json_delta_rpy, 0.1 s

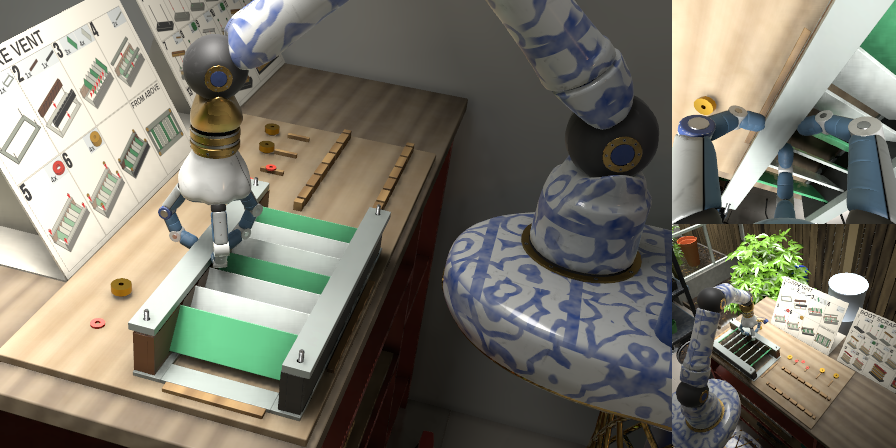R 512 186 73, -1 -1 -100, -100 1 1, 35, tips 0 -30 132, 19 13 132, -19 13 132. Camera 147 1092 707, 19 -84 -51, -96 -28 9

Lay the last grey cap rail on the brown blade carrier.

{"arm": {"position": {"x": 0.0, "y": 0.5, "z": -0.3}, "grip": 0.14}}
